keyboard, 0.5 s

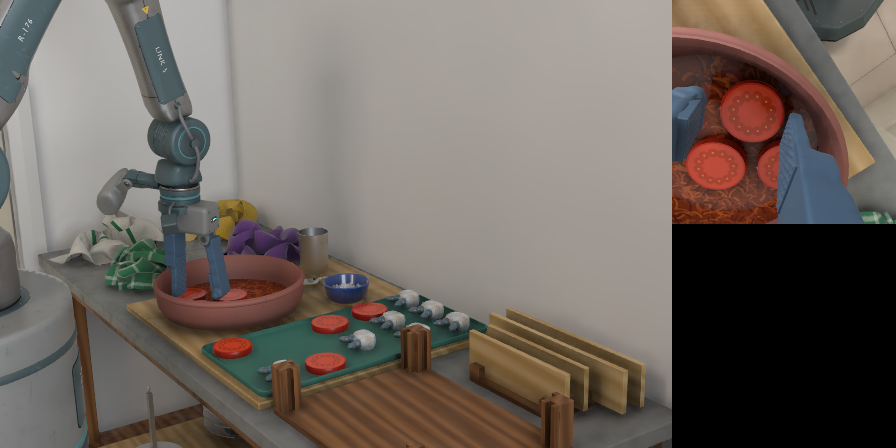R -269 554 1591, -6 100 2, -93 -6 37, 61. Base. Camera 622, -1 28 96, 100 4 0

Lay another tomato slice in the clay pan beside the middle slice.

> d35 r24 s88 q11 z7
